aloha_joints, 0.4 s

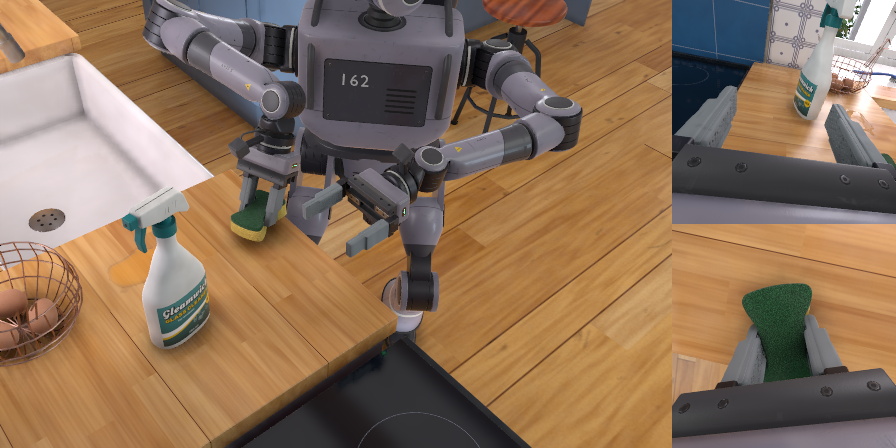R joints 126 30 -115 96 96 -80 -97, 518 -190 961, 36 -17 -92, -39 -92 2, 42. L joints 100 19 -96 79 23 -14 -102, 647 -51 1063, 71 -70 -7, -70 -71 1, 94. Torso joints 250. Camera 1432 -5 1791, -74 -4 -68, -9 100 4
[1.740, 0.338, -1.671, 1.372, 0.398, -0.249, -1.788, 1.00, 2.193, 0.529, -2.006, 1.671, 1.680, -1.398, -1.692, 0.44, 0.250]

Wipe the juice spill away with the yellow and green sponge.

[1.747, 0.337, -1.675, 1.372, 0.403, -0.249, -1.787, 1.00, 2.199, 0.639, -2.064, 1.529, 1.679, -1.382, -1.902, 0.42, 0.249]
